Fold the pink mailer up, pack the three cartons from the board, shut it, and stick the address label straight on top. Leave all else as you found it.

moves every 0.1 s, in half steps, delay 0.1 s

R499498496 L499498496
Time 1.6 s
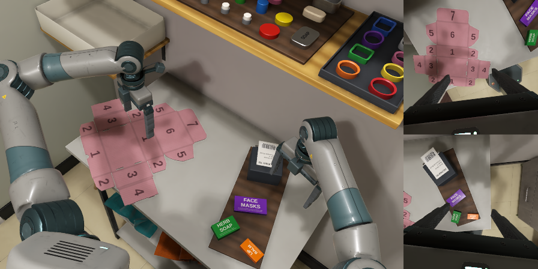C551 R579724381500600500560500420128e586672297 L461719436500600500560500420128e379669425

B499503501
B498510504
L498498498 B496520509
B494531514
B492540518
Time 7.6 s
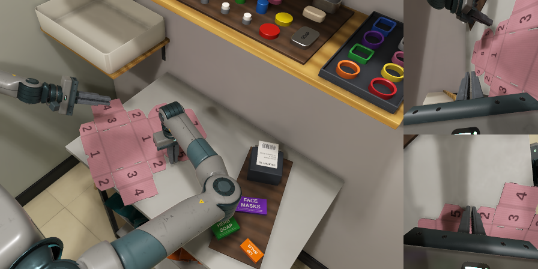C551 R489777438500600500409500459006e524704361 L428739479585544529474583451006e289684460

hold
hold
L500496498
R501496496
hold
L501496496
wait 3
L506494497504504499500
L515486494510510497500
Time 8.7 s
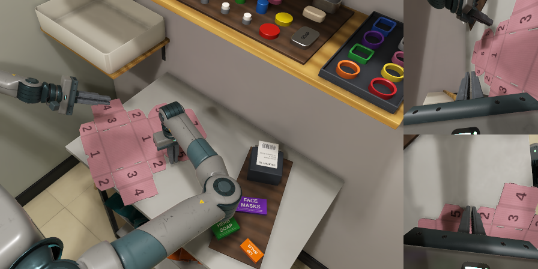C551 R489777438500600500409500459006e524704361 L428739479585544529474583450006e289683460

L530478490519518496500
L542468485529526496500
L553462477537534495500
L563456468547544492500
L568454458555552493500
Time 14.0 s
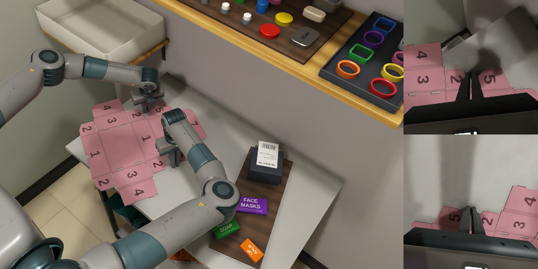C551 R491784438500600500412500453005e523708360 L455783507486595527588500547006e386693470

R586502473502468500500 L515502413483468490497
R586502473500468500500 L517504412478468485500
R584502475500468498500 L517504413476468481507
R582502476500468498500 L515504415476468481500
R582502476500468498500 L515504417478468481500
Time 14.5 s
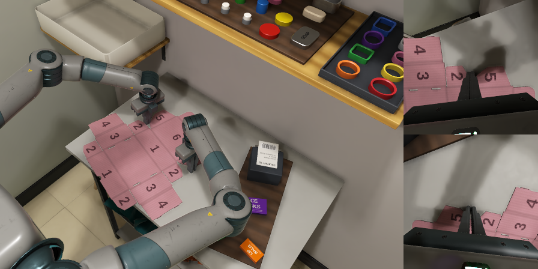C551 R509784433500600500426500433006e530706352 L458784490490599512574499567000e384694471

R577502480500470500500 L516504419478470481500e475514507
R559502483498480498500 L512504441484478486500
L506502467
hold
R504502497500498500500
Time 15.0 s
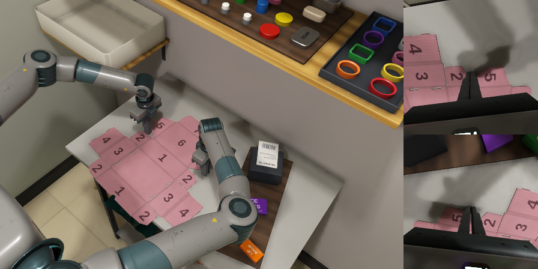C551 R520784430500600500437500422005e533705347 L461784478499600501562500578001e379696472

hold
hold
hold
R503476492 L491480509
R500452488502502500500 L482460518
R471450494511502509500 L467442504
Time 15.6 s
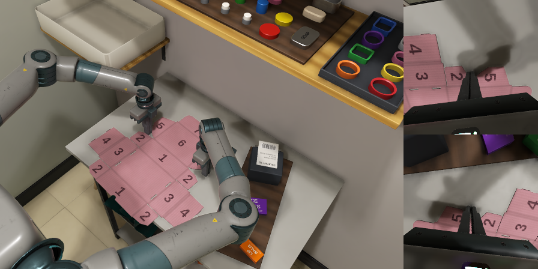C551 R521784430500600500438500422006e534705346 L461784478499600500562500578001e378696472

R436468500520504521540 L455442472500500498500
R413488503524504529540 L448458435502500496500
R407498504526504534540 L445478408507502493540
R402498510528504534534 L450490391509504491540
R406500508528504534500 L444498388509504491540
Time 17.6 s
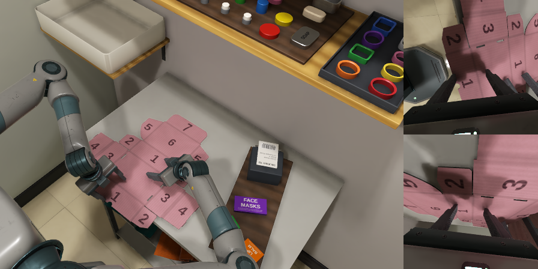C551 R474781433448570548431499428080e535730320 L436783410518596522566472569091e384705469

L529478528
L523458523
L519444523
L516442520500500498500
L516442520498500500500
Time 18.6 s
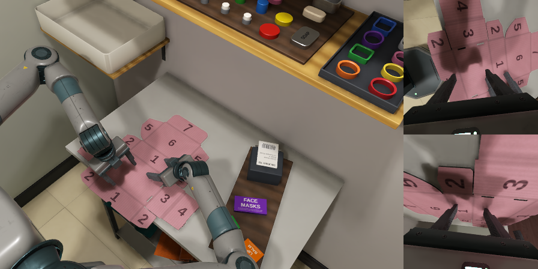C551 R474782433448570549431499427079e535731320 L446769420515597517567477571090e381691472

L550498565487500510500e494492503
L549506561e504502499
L542516550e508510497
L530520534e508512497
L519518523
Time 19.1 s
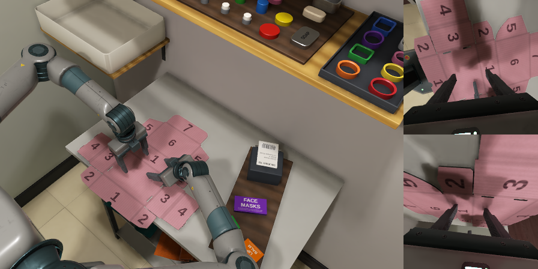C551 R474782433448570549431499427079e535730319 L455770432506599508568490572090e381690472

L511510511
L503504506
hold
hold
L498500500
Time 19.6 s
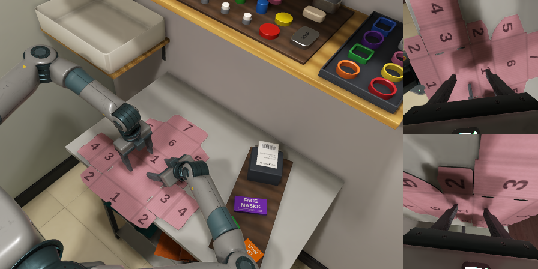C551 R474782433448570549431499427079e535731320 L458772435507599508568489572090e381691472

hold
hold
L500500502
L499502504
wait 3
L473502472502496498500
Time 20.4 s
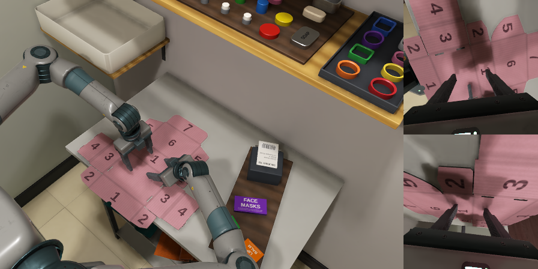C551 R474782433448570549431499427079e535731320 L458772435507599508568489572090e381691472

L449504445504494497530
L429508422505492495500
R500518500 L426508418505492495500
R500498500 L426508418505492495500
R500478502 L426508418504492497500e515518494
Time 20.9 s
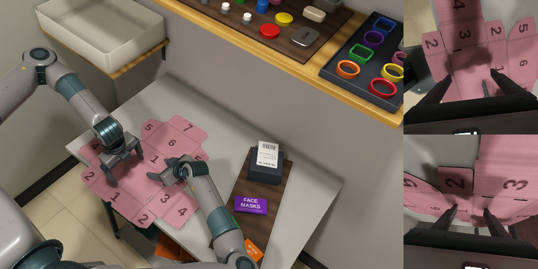C551 R474782433448571548431499427079e535731320 L447774423510599512564485575120e379693472

R498474504498496498500 L424508418504492497500e526522487
R495476507500494498500 L428512418504492497500e534526484
R493490507500492498500 L453540442
R493496511500492498500 L483568472502496498500
R494500511500492500500 L506566501502498498500
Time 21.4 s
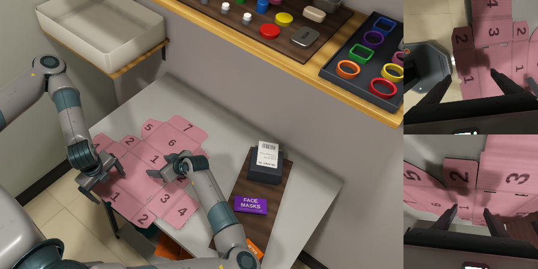C551 R474778434448572546434500425080e536728322 L434778407512598516560480578120e385699470

R494500513500492500500 L516542518504500497500
R494498511500492500500 L522512529507500495500
R493498509500492500500 L526498536509500495470
R495504505500494500500 L526496536509500493500
R496514503 L520498529509500493500
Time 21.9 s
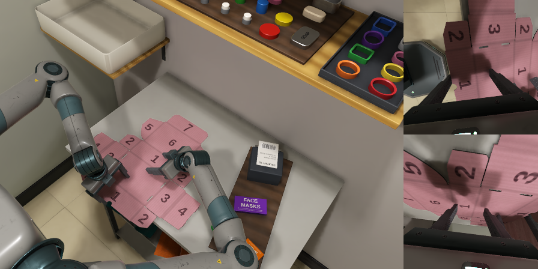C551 R473778437445572543438500421080e534728326 L438785412515597520559475577096e384705469

R498526500 L514500518507500495500
R498534498 L509498511
R498528498 L505486507
L505474507
L509456509e501462506
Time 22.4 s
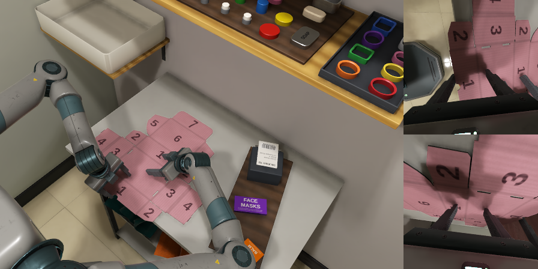C551 R472782437444571543439500421080e533731327 L440784415517596523558471576090e384704469

L515444512e503452506
L518438518500500500500e499446508
L521442521498500500500e491448511
L523448525494498501500e485458508
L524458529491498505500e481464510
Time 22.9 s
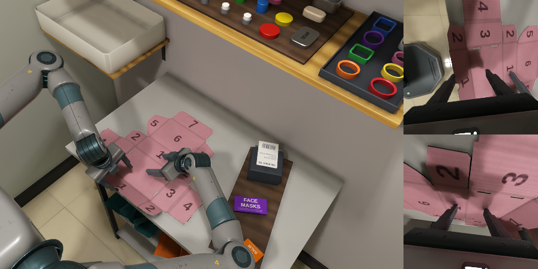C551 R472782437444571543439500421080e533731326 L442773418516596522559472576090e384695471

L529472540483498510500e472472511
L532486550478500515500
L540492566480500514500
L545498574487500508500
L543508570
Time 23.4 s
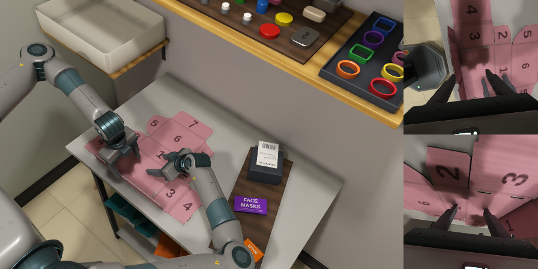C551 R472782437444570543439500421080e533731326 L449769427507599510561488579090e379689473

L536518561
L527520544
L517518528
L508510515
hold
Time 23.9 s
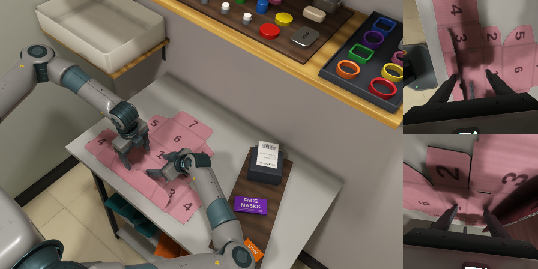C551 R472782437444570543439500421080e533731326 L456772437506600508560490579090e379691473

L501502506502500500500
hold
hold
L478468497500500502500
L453438488496500503500
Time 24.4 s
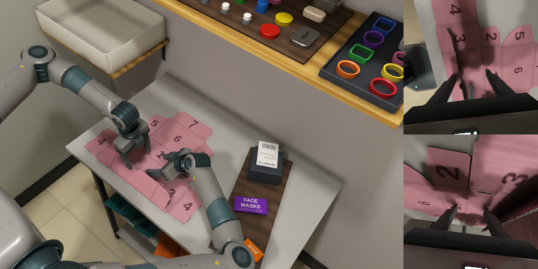C551 R472782437444570543439500421080e533731326 L456772437506600508560490579090e379691472

L424428476493500505500
L405442470493500505500e438462514
L392466464493500507500
L386482461491500507500
L382494461491502509500
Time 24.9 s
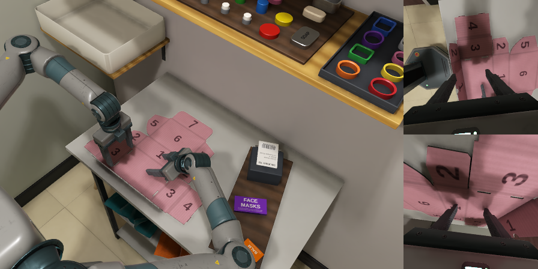C551 R472782437444571543439500421080e533731326 L439761432502600504561496579090e369684475

L382496461491502509500
L382498461491500509500
L384500461491500507500e417502505
L394516464491500505500e425508502
Re495504505 L409538468e436526500
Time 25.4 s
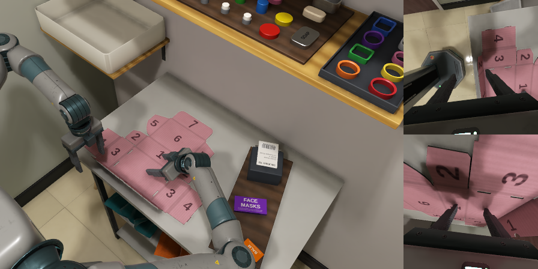C551 R472782437444571543439500421080e533731326 L414760424498600498561503579090e351685477

L440570478e460554497
L472590494e485564494
L513576524504500499500
L544546550509500495500
L573518560509500493500
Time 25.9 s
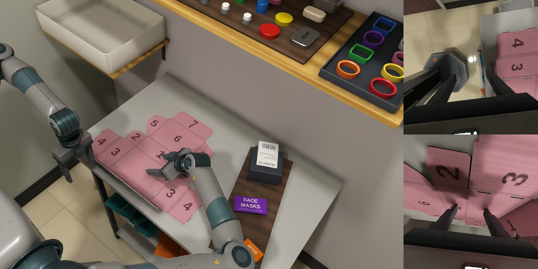C551 R472782437444571543439500421080e533731326 L406775423497600497561504579090e343694477

L590506554507500495485
L604500536
L609498514500500498480e593496496
L600498489
L582498472500500498469
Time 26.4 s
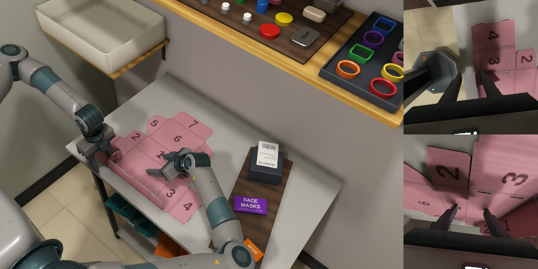C551 R472782437444571543439500421080e533731326 L425776431499600500561501579055e354695477

L569496463
L544500469502502500475
L525498481
R496518499 L516498486
R496502498
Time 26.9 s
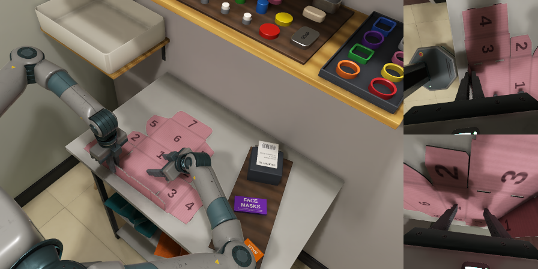C551 R473782437444571542440500420080e534730326 L435776427499600501560500580008e368695475

R500486500498502498461
R514482514497502496500
R534482531493502491500
R551490543492502487500
R553498545490500487500
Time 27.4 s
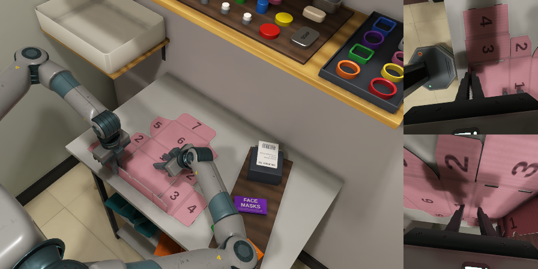C551 R477780440447574541439499421041e534728329 L438776426499600501561499579007e371695474

R538514533 L496500499498500500500
R520526517 L498492500
R506528503 L503454504
R500514498500502498500 L511410511
Re495506505 L523382527e498422504
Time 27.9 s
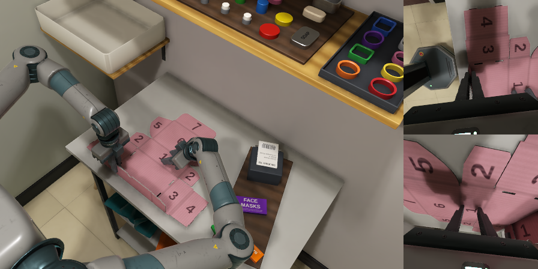C551 R483782445450578538439500421040e532725336 L437772426499600500561500579007e370694475

L535378543
L541392554
R498508498 L542420550
R498480498 L526482515
R495452491e512470500 L510544473
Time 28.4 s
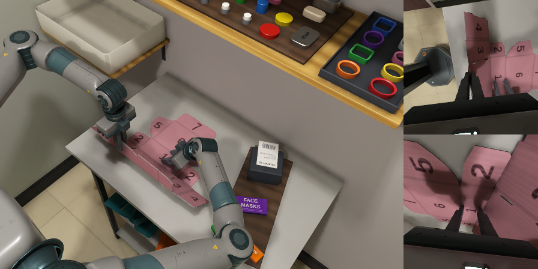C551 R483782445451578538438500421040e532725336 L444751435498600499561501579007e370680475

R482452455502500500500e524476467 L497588443
R467474413504500502500e532492427 L489604430500502498500
R457502380505500505500 L487606428
R452512369505500507500 L487600430
R452514369505500509500 L492570451
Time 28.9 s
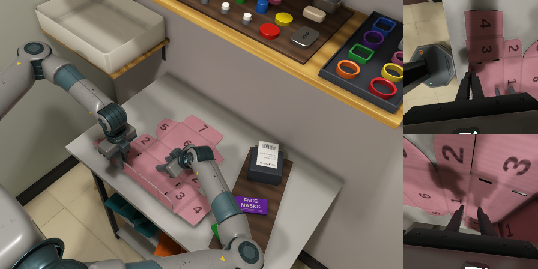C551 R478777431451577540438501422041e537723326 L444769424500600501562500579007e376689473

R455518377503500508500 L493536473
R467530413
R482542455 L496502498498500500533
R492536487 L498500500
hold
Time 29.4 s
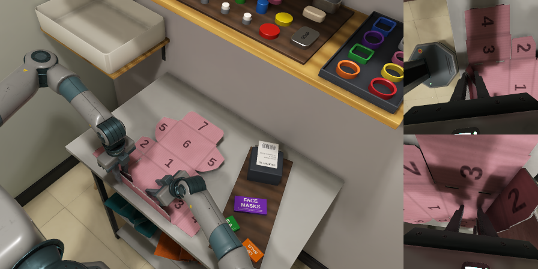C551 R471782412448574542437500422041e540727306 L443776419500600500562500579037e379696472

L500500502500500500500
hold
hold
hold
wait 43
L502498496498504498531
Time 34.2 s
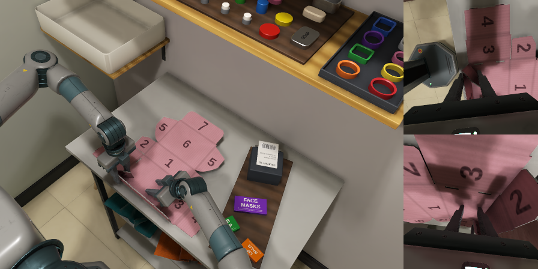C551 R471782412447573543437500422041e539728305 L443776419500600500562500579040e379696472

L521496480495514493500
L537492462491524489500e521502493
L535492464493522489500
L521494479
hold
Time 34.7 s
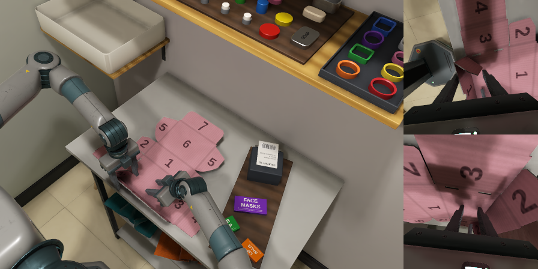C551 R471782412447573543437500422041e539728305 L448775414505600497570499571071e382696471

hold
hold
hold
hold
hold
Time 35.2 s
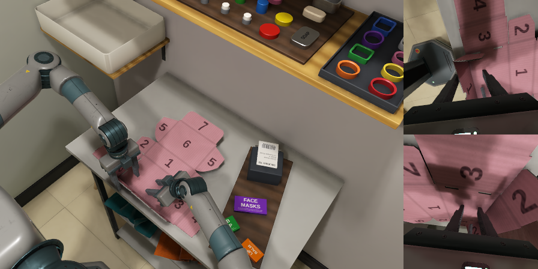C551 R471782412447573543437500422041e539728305 L449775413505600496571499571071e382696471

hold
L498458500
L501422504
L515408528
L527430556500498502540
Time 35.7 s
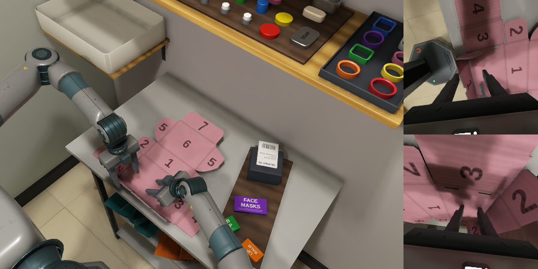C551 R471782412447573543437500422041e539728305 L449767414506600496571499571071e382693471

L542462582500492502540
L550488597500486502540
L555504606502482502515e504498499
L556508610502480502500e513500496
L556510610504482502500e519496494
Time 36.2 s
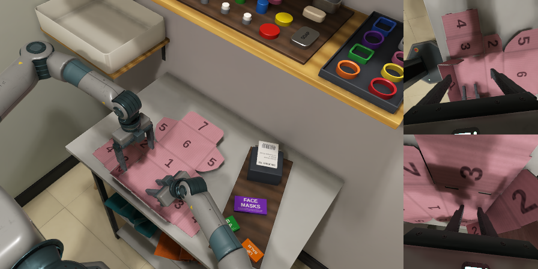C551 R471782412447573543437500422041e539728305 L459761432504600496565500576120e380687472

Re497506508 L556510610504482502500
L556510610504482502500
L558508610502480502500
L557510608502480502500
L556512610504480502500
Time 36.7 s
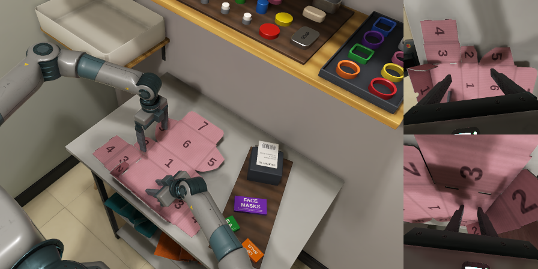C551 R471782412447573543437500422041e539727305 L471763456501600497554502584120e386687470

L555518608504480501500
L550532599504482501500
L533562569504486501500
L516586534
L498574502
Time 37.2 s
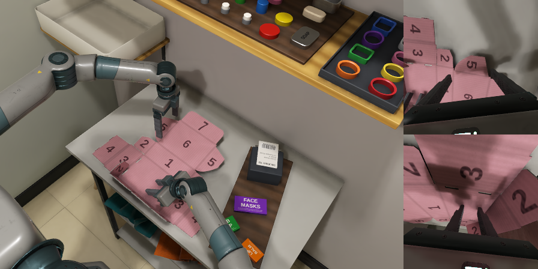C551 R471782412447573543437500422041e539727305 L482770476500600498542502591120e397691465

L484536484502500498496
L475472475502506498500
L467424474500512500475
L463398473500516502500
R494522499498500498500 L462396467498520502473
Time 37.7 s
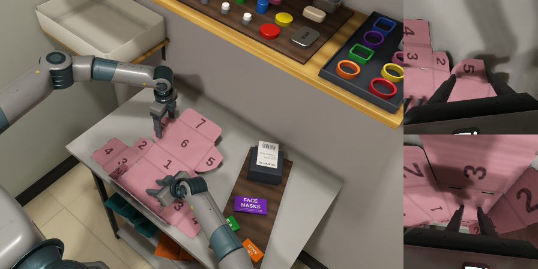C551 R472782412447574542438500422040e540727305 L478769474501600501545499589092e394692467

L460402467498522502500
L454416454496522503474
L452422453496522503500
L450436447496522503473
L456450454498520504500
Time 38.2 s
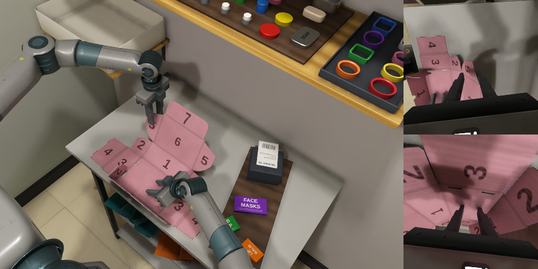C551 R471782412447573542438500422040e540727305 L470749467501600501557499582026e385680471

L461466459498516502486
L472478470
L482482484
L491488495
L496494499
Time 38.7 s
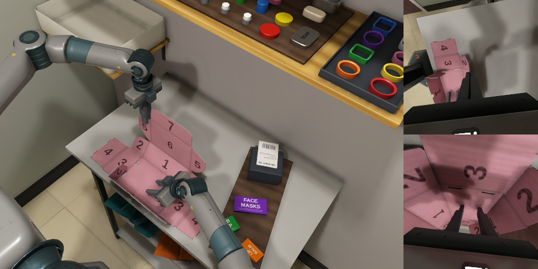C551 R471782412447573542438500422040e540727305 L463744459499600498564502577002e380677472

hold
hold
R498478500498500500500
R506436499498500500530 L499498506
R539412495500500502500
R574412487501500504500 L498496500502500498500
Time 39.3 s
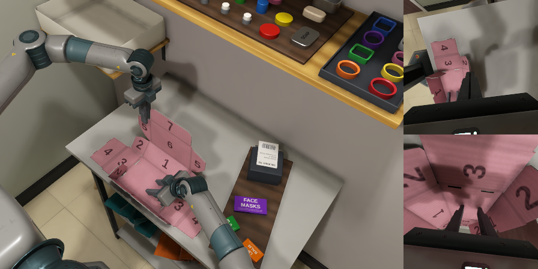C551 R472779412447574542438499422041e540726305 L463744459499600499564502577002e379677472

R601432481501500506500
R615442481501500508500
R619448481501500508500
R619448481501500506500
R618448479501500506500
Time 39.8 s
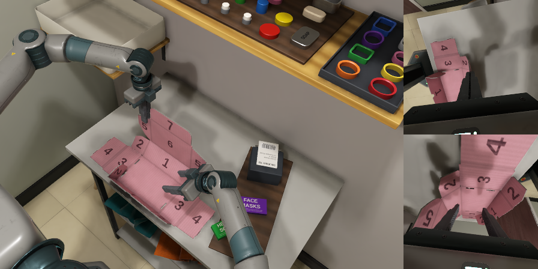C551 R492763408443571542438497422070e544717296 L463743459499600499564501577002e379676472

R615452485501500506500
R603470513501500506500e503488521
R581492543501500506500e501498557
R531524560
R480550558
